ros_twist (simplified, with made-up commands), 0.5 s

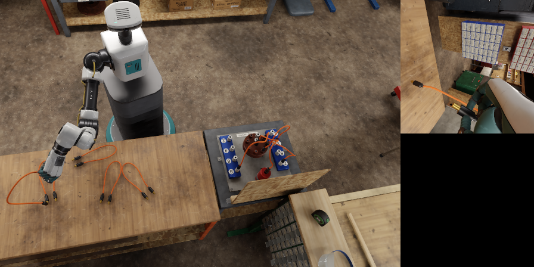R 506 -552 1156, -25 -78 -58, 97 -22 -13, 2, tips 19 35 106, 18 59 108, 7 45 62, -10 42 56, -22 41 51. Base. Camera 1107 -261 2387, -36 28 -89, 45 89 10

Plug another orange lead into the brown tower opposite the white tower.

twist: {linear: {x: 0.089, y: 0.168, z: 0.091}, angular: {x: 0.24, y: -0.27, z: 1.00}}
gripper: {position: 0.000}
thumb: {thumb_x: 0.000, thumb_y: 0.000, thumb_z: 0.000}
index: {index_x: 0.000, index_y: 0.000, index_z: 0.000}
middle: {middle_x: 0.000, middle_y: 0.000, middle_z: 0.000}
ring: {ring_x: 0.000, ring_y: 0.000, ring_z: 0.000}
little: {little_x: 0.000, little_y: 0.000, little_z: 0.000}
cmd_vel: {linear: {x: 0.000, y: 0.000}, angular: {z: 0.000}}
